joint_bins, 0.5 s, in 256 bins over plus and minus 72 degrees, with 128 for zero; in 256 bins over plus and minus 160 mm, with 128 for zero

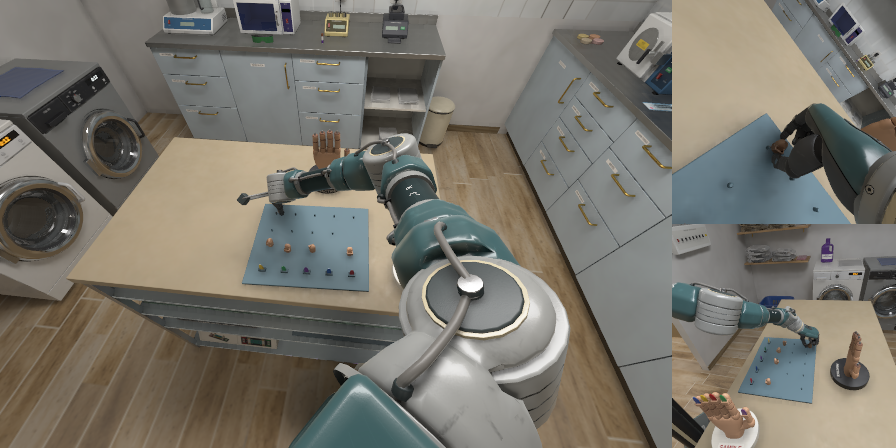R joints 63 47 -96 66 36 -42 81, 643 -360 27, 2 -2 -100, 88 -47 2, 15, tips 15 26 124, 15 67 125, 6 44 74, -10 40 66, -21 39 60. Torso joints 883. Base. Camera 105 -60 716, 41 -44 -80, -73 -68 0

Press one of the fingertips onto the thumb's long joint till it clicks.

128 128 128 128 128 128 128 12 128 134 128 128 123 128 128 128 128 128 128 128 128 128 128 128 128 128 128
